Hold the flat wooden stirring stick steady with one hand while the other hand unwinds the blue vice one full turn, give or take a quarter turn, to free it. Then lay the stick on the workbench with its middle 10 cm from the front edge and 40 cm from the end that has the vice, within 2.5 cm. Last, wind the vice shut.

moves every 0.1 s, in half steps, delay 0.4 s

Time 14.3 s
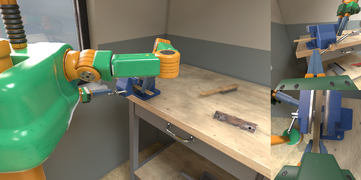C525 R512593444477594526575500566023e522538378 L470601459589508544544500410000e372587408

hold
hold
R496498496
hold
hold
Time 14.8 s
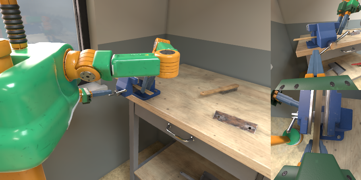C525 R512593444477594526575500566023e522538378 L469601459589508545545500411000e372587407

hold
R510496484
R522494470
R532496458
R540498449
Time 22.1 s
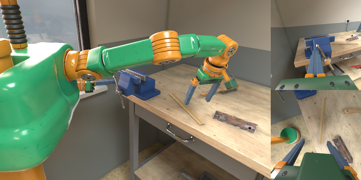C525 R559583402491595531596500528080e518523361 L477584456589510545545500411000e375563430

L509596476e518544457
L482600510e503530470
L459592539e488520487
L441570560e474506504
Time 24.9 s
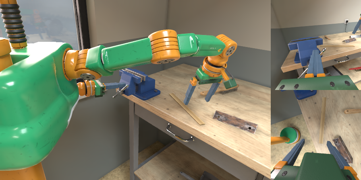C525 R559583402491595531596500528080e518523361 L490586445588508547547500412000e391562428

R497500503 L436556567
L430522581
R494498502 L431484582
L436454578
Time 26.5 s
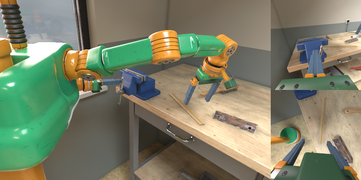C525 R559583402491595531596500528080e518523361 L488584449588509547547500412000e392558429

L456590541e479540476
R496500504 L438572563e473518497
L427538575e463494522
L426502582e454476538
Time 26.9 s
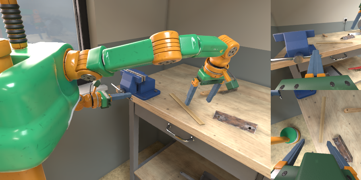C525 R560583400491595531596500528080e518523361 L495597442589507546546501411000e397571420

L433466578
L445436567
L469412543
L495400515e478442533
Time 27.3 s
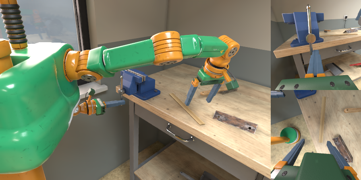C525 R560583400491594531596500528080e518523361 L484610453590508543543501410000e388573422

L522404480e507444526
L542416454e533454516
L558448433e555476502
R498500494 L564478422
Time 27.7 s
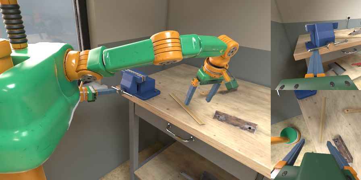C525 R559583401491595531596500528080e518523361 L475598463589510544544500410000e379565428

R498500494 L560508423
L553530430
L537542446
L522544462
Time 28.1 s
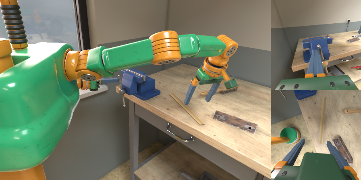C525 R559583402491595531596500528080e518523361 L483583456589510545546500411000e384555432

R496498501 L508540482e509538476
L501532492e500532482
L497520497
R496500498 L496512498
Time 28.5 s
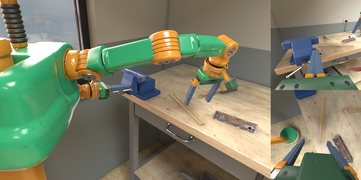C525 R560583401491595531596500528080e518523361 L495589443589508546546501411000e397564425

hold
R500502500
L495510497
L485500495
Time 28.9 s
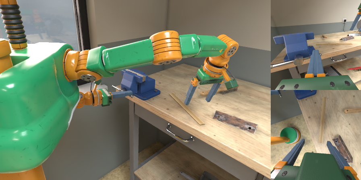C525 R559582401491595531596500528080e518523361 L496593442589507545545500411000e397568422

L471490488
L452478481
L441470475500500500540
L439468471500500500540
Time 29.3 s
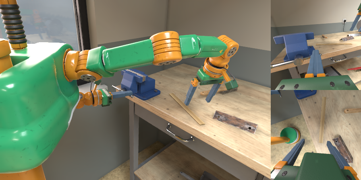C525 R559583401491595531596500528080e518523361 L496593442589507545545500411000e397568423

L442468471500500500540
L450472477501500499540
L460476482501500499539
L477486489
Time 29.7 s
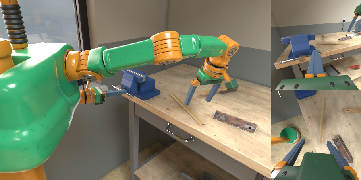C525 R559583401491595531596500528080e518523361 L488589438589509545545500411001e389565427

R496498498 L490494495
hold
hold
hold
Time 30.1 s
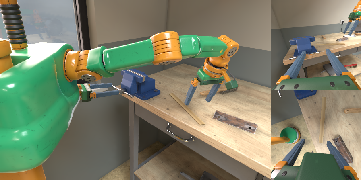C525 R559583401491595531596500528080e518523361 L477582433589509545545500411080e381563430

hold
hold
hold
hold
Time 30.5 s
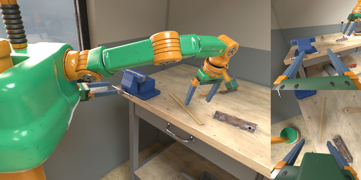C525 R559583401491595531596500528080e518523361 L477582433589509545545500411080e381563430

hold
hold
hold
hold
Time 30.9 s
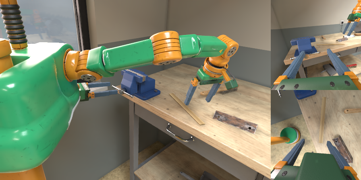C525 R559583401491595531596500528080e518523361 L477582433589509545545500411080e380563430

done
